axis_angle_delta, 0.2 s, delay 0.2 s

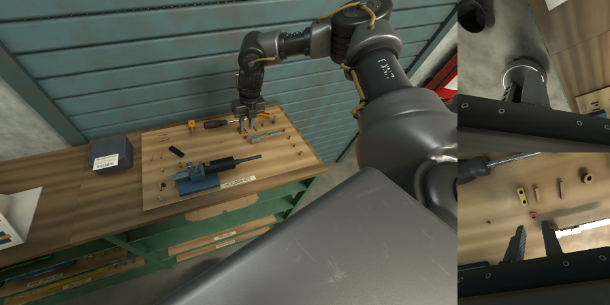R 546 -365 78, 0 0 -100, -23 -97 0, 27. L 428 358 192, 0 0 -100, 63 -78 0, 0. Base. Head -30 52. Camera 116 -38 594, 53 -31 -79, -50 -87 0

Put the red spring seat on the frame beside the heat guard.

right position: 0.1 0.0 -2.7; rotation: -0.15 -0.60 0.78 0.3
left position: 0.0 0.0 0.0; gripper: 0.0
base: 0.0 0.0 0.0
